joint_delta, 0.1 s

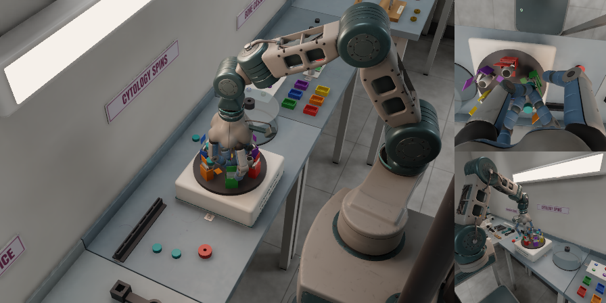R joints 96 -112 24 100 0 55 -35, 424 -60 156, 1 0 -100, 64 77 1, 0, tips 0 -7 156, 45 0 158, 0 8 156, -26 0 157. Torso joints 594. Base. Camera 25 736 1055, 33 -64 -69, -89 -45 -1

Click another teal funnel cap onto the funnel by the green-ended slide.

R497503507503499495500500t500504500i500500500m500487495r500500500 T498 B500500500
